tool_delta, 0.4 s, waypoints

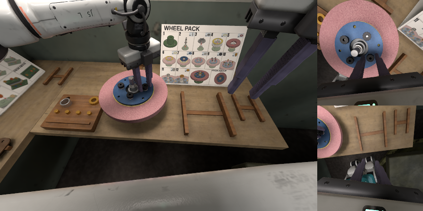R 188 181 176, 0 100 0, 94 0 -33, 35. L -58 335 345, 0 100 0, 77 1 64, 35. Base. Head -5 54. Camera 484, 0 81 59, 100 0 0

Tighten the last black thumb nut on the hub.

R500499501500499502500 L500500500500500392500 B500500500 E500500
